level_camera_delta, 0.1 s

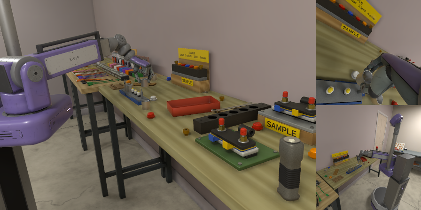R -90 272 1354, 0 100 -1, 100 0 0, 32, tips 15 21 122, 24 68 123, 7 68 123, -8 28 65, -17 31 57. Base. Camera 387, -2 29 96, 100 8 0

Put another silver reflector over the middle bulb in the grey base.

R474498537501481500485t502524493i498490498m499487496r500500499l500500501
